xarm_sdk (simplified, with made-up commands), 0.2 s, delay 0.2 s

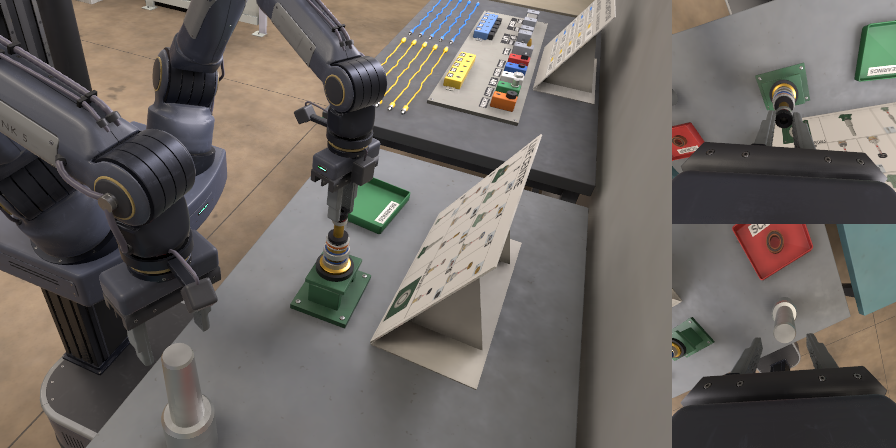R 429 -356 242, 0 0 -100, -39 -92 0, 64. L 497 4 205, 0 0 -100, 32 95 0, 24. Base. Camera 715 -659 747, -25 73 -64, 92 38 8
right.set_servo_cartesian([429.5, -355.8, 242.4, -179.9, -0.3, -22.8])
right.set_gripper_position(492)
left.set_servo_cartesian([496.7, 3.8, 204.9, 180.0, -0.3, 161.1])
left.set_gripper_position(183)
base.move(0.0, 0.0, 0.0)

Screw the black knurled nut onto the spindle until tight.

right.set_servo_cartesian([429.4, -355.9, 242.4, -179.9, -0.2, -22.8])
left.set_servo_cartesian([498.6, 4.0, 204.1, 180.1, -0.2, 110.0])
left.set_gripper_position(2)
base.move(0.1, 0.0, 0.0)
